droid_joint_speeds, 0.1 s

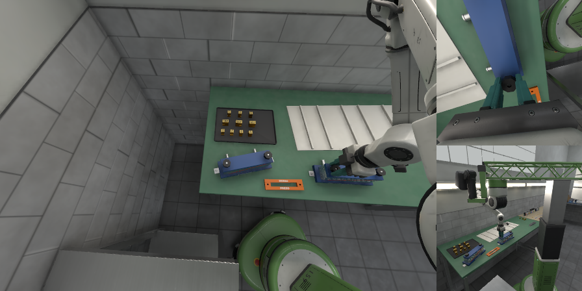R joints 46 95 137 119 -68 -47 145, 336 -289 943, 0 0 -100, -68 73 0, 29. Torso joints 593. Base. Head -37 66. Camera 490 159 1491, 33 -25 -91, -60 -80 0

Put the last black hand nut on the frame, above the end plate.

[0.00, 0.00, 0.00, 0.00, 0.00, 0.00, 0.00, 0.58, 0.000, 0.000, 0.000, 0.00, 0.00, 0.00]
